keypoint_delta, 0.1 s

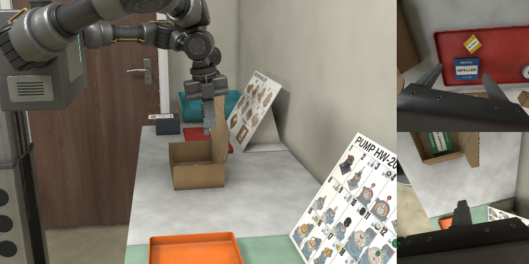R 30 284 1047, 14 99 2, 98 -14 12, 0. L 36 450 1562, 0 100 0, 19 0 98, 94. Base. Camera 536, 0 28 96, 100 2 0

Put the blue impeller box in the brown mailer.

R500500500 L519508513472500502530500499 B500500500
